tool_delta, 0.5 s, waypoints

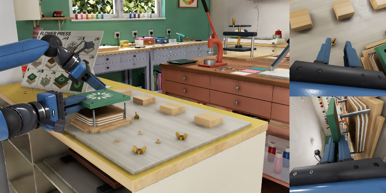R -189 228 819, 64 -1 77, 0 100 1, 11. L -160 236 1032, 68 70 21, 22 8 -97, 33. Base. Camera 1163, -1 25 97, 100 2 0

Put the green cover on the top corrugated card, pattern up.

R501503501500499500489 L508488509499493488500 B500500500
